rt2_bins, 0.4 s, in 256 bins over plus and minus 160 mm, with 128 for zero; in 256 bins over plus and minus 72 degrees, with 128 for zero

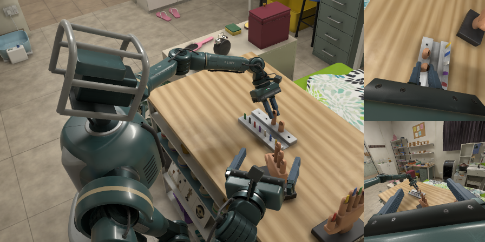R 411 -195 1241, 50 86 -7, 86 -49 13, 110. L 590 377 854, 27 -53 -80, -90 -45 -1, 18. Base. Camera 242 -760 1878, -1 75 -66, 99 -7 -10

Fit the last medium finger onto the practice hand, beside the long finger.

0 128 128 128 128 128 128 0 119 102 153 128 128 123 254 128 128 128
